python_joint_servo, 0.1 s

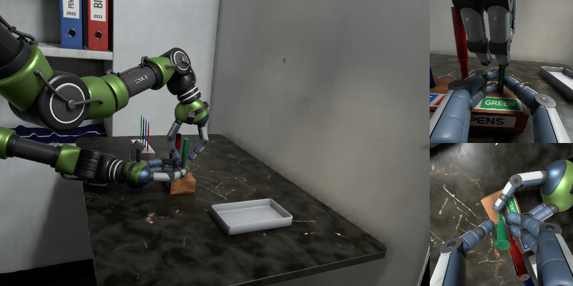R joints -41 37 68 -28 -85 -130, 575 150 857, -11 -2 -99, -97 21 10, 20, tips 0 -19 145, 12 18 146, -12 18 146. L joints -6 -15 90 115 -32 -29, 564 143 814, 100 9 0, 9 -100 -1, 7, tips 0 12 146, 12 -12 147, -12 -12 147. Torso joints 570. Base. Camera 347 -709 1161, 33 90 -29, 95 -31 9
right.servo_j([-0.714, 0.643, 1.188, -0.493, -1.482, -2.277])
right.gripper.move(0.020)
right.move_thumb(0.000, -0.019, 0.145)
right.move_index(0.012, 0.018, 0.146)
right.move_middle(-0.012, 0.018, 0.146)
left.servo_j([-0.107, -0.270, 1.575, 2.001, -0.560, -0.511])
left.gripper.move(0.007)
left.move_thumb(0.000, 0.012, 0.146)
left.move_index(0.012, -0.012, 0.147)
left.move_middle(-0.012, -0.012, 0.147)
torso.move(0.570)
base.move(0.000, 0.000, 0.000)

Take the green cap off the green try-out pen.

right.servo_j([-0.714, 0.648, 1.179, -0.492, -1.482, -2.279])
right.gripper.move(0.019)
right.move_thumb(0.000, -0.018, 0.145)
right.move_index(0.012, 0.016, 0.147)
right.move_middle(-0.012, 0.016, 0.147)
left.servo_j([-0.102, -0.264, 1.551, 2.032, -0.577, -0.533])
left.gripper.move(0.000)
left.move_thumb(0.000, 0.009, 0.145)
left.move_index(0.012, -0.009, 0.146)
left.move_middle(-0.012, -0.011, 0.147)
